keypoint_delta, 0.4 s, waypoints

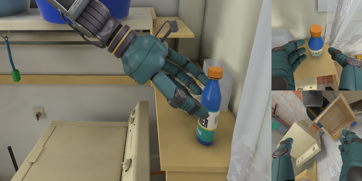R -314 193 -262, 0 100 0, 74 0 67, 202, tips 0 -119 232, 37 116 235, 0 116 235, -37 116 235. L 164 284 527, 79 59 -13, -15 -1 -99, 97, tips 0 64 232, 37 -61 234, 0 -61 234, -37 -61 234. Camera 425, -1 44 90, 100 1 0

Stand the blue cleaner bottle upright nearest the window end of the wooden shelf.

R500500501500499500500500500 L525520498503499496502497506t500501500i500500500m500500500r500500500
